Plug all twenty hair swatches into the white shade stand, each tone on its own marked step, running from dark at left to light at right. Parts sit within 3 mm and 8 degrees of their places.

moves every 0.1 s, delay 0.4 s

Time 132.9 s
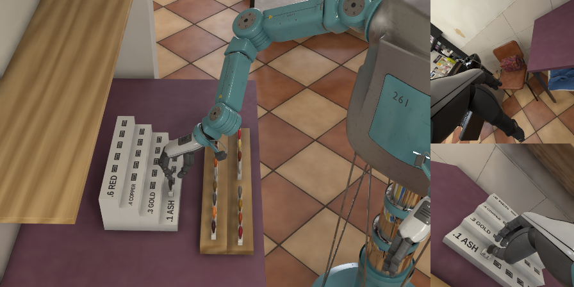C542 R476783532486599497401486502012t515534623i524561625m506561625e527710598 L599745437500600500572500569096t515512623i521394624m504394625e674737433

R526506486
R513504493
R504502498
hold
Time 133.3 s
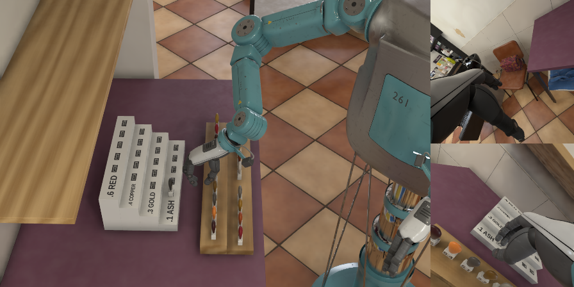C542 R492780523491600499400491502017t515531624i524563625m506563625e527714593 L599745437500600500572500569096t515512623i521394624m504394625e674737433

hold
R500509500
R500518500t501502500i500497500m500498500
R500519500501500499500t501504500i500495500m500496500
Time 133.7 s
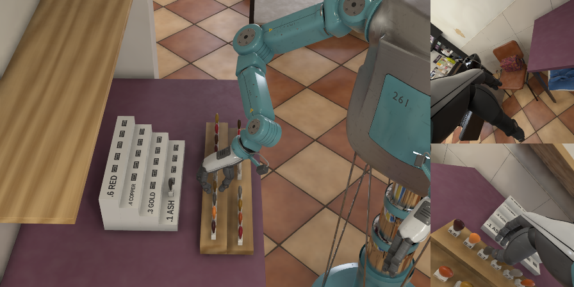C542 R501782518493600500400493502018t515530624i524563625m506563625e528717589 L599745437500600500572500569096t515512623i521394624m504394625e674737433

R499513500i500495500
R500507499500500500500t500504500i500495500m500496500
R500503500t500503500i500495500m500496500
Rt500503501i500495500m500496501
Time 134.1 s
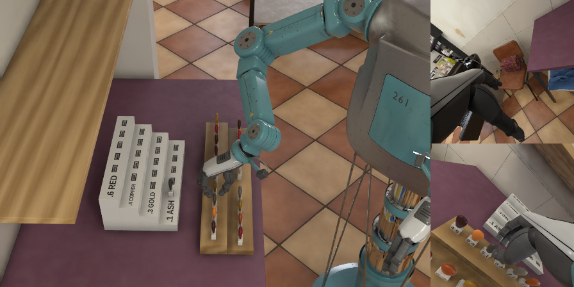C542 R501787518493600500400493502016t515531624i524562625m506562625e528719589 L599745437500600500572500569096t515512623i521394624m504394625e674737433

R500499501t500499500i500499499m500501500
R500490500t501507497i499497498m500498498
R498480501t501515494i498494497m500495497
R490473505t502520493i498491497m499492496
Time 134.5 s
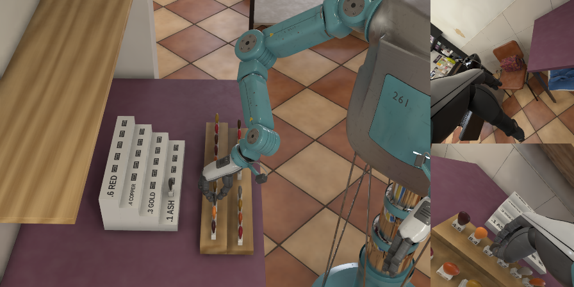C542 R501789518493600500400493502008t515534624i524556626m506558625e529720588 L599745437500600500572500569096t515512623i521394624m504394625e674737433

R481473512t502518494e492479513
R473480524t502517494e494475521
R468489534i497490496m500492496
R467500540
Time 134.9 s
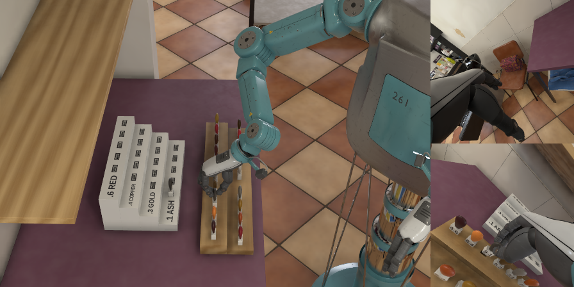C542 R500784519493600500400493502006t515536623i524556625m507557625e528719589 L599745437500600500572500569096t515512623i521394624m504394625e674737433

R467509540500500501500
R467514537
R467516532
R471512523
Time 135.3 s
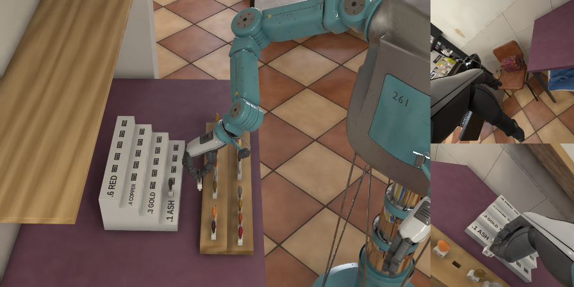C542 R489776530493600500400493502005t515537624i524556625m506557624e526710597 L599745437500600500572500569096t515512623i521394624m504394625e675736433

R477508515
R487503507
hold
hold
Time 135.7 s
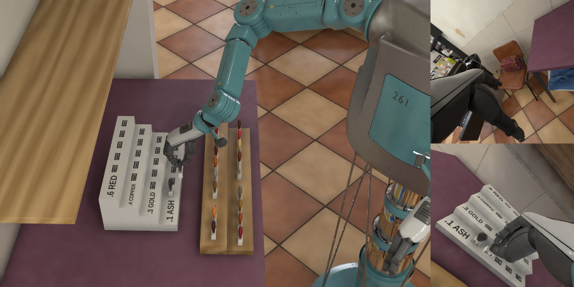C542 R475782544493600501400493502005t515537624i523556625m507557624e528705605 L599745437500600500572500569096t515512623i521394624m504394625e675737433

hold
R499507499500505500500
R499513498500509499500
R499514498500507499500
R500510500
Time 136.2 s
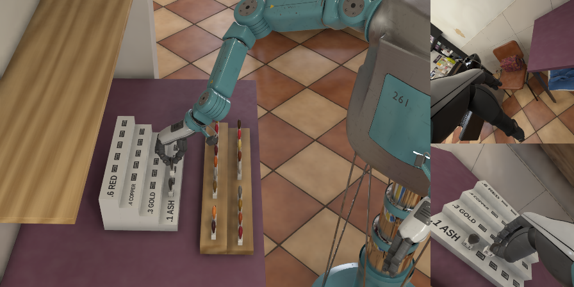C542 R470784547492600500400492502005t515537624i523556625m507557624e528705605 L599745437500600500572500569096t515512623i521394624m504394625e675737433

R500509501
R500508500
R500505500
R501503500
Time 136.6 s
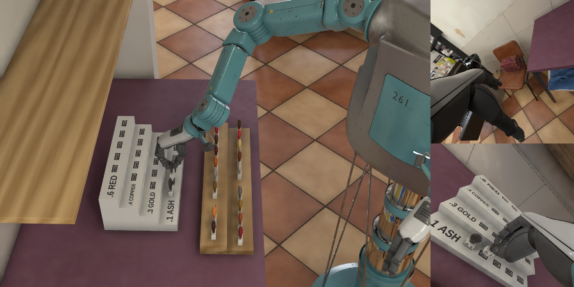C542 R470788547493600501401493510005t515537624i523556625m507557624e528708602 L599745437500600500572500569096t515512623i521394624m504394625e675737433

hold
hold
R502507501499500500500t502518493i498489496m499492497e499499499
R503511501498500501500t502519493
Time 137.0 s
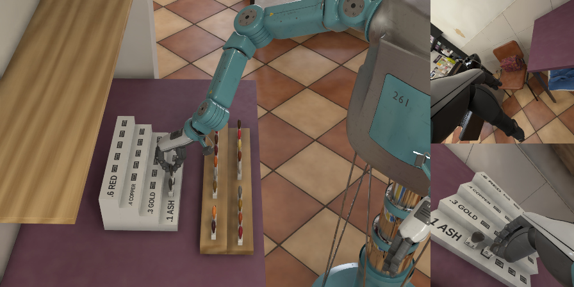C542 R470790547493600501401493511005t515537624i523556625m507557624e528710601 L599745437500600500572500569096t515512623i521394624m504394625e675736433

R503514502
R503516502
hold
R502510501
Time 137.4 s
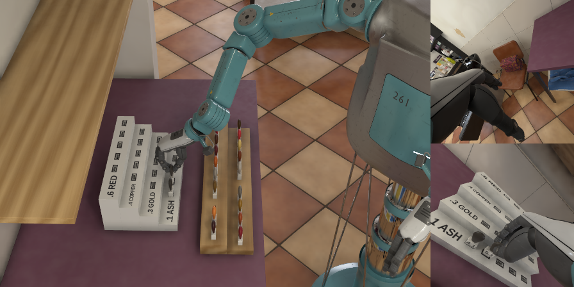C542 R470790547492600500401492511005t515537624i523556625m506557624e528709601 L600745437500600500572500569096t515512623i521394624m504394625e675736433

hold
hold
R501506501t501509497i499494498m500495498
R501504500t500499500i500499500m500499500
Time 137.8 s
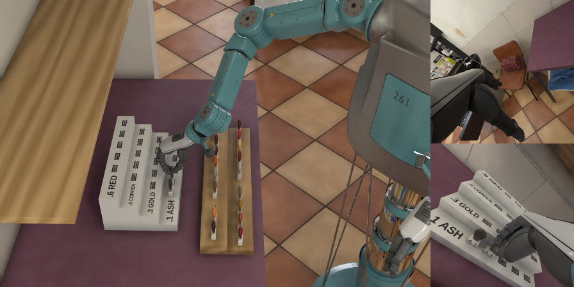C542 R470793547491600499401491511005t515537623i524556625m506557624e528710601 L600745437500600500572500569096t515512623i521394624m504394625e675736433

R500503499i500501500m500501500
R500500499t500499500i500502500m500502500
R501490499t500499500i500502500m500502500
R502480499t500498500i500503500m500503500
R510474496500499500500t500497500i500504500m500503500
R520475492500498500500i500505499
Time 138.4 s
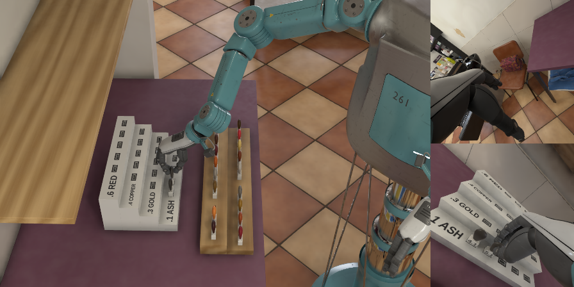C542 R470793547492600499401492511007t514535624i524556626m506558625e528710601 L599745437500600500572500569096t515512623i521394624m504394625e675737433

R532479486501498500500t501498500
R541484482501498500500t501498501i500502500
R547491481501498499500
R548498482500498499500m500501500
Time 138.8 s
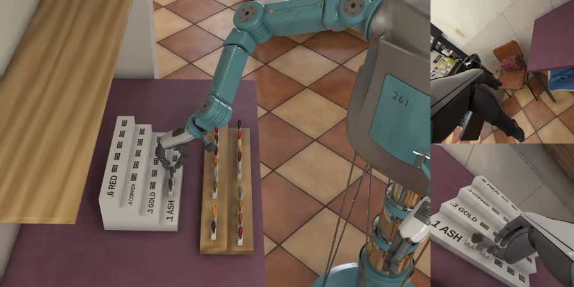C542 R472786546492600499401492511012t514533624i524560626m506561625e528707603 L599745437500600500572500569096t515512623i521394624m504394625e675736433

R549504482500497499500e501512491
R548509483501497499500e501516487
R546513485
R542516489501498500500
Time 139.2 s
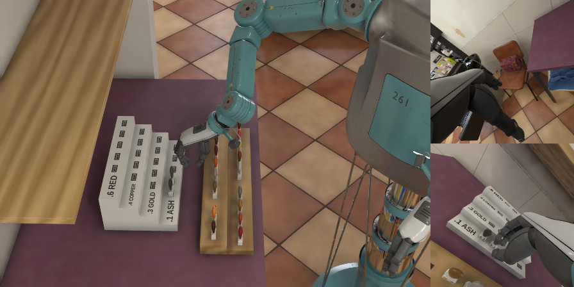C542 R488779539492600500401492507018t515531624i524563625m506563625e529706605 L599745437500600500572500569096t515512623i521394624m504394625e675736433

R533516493
R523514495
R512508498
R504503499
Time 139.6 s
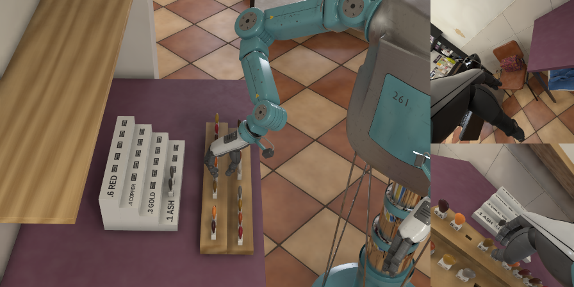C542 R508782532493600500400493504018t515530625i524563625m506563625e529713600 L599745437500600500572500569096t515512623i521394624m504394625e675736433

hold
hold
R500509500
R500517500500500499500t500504500i500497500m500498501
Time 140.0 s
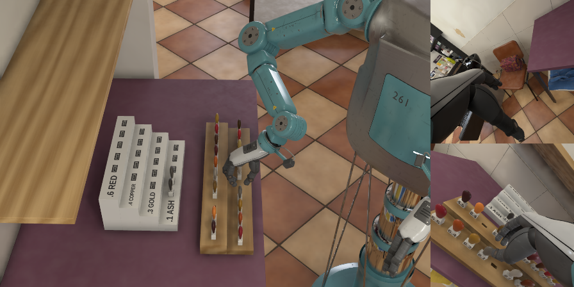C542 R519787530492600501400492503018t515530625i524563625m506564625e532719597 L599745437500600500572500569096t515512623i521394624m504394625e675736433

R500518500t500506500i500495500m500496501
R499513500t500506500i500494500m500495500
R500508500t500506500i500494500m500494500
Rt500506500i500494500m500494500
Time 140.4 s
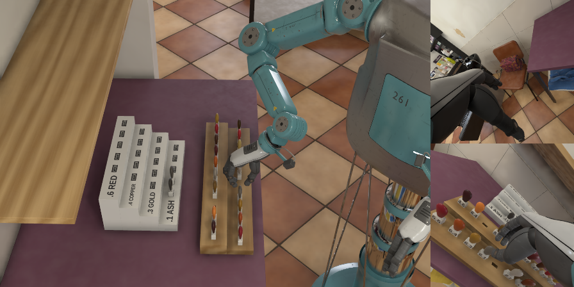C542 R519789530492600501400492503018t515530625i524563625m506564625e532720597 L599745437500600500572500569096t515512623i521394624m504394625e675736433

Rt500504498i499498499m500498499
R500499501t501512495i498495497m500496497
R500489501t502519492i498492496m500493495
R498476501t502520492i498491496m499492495
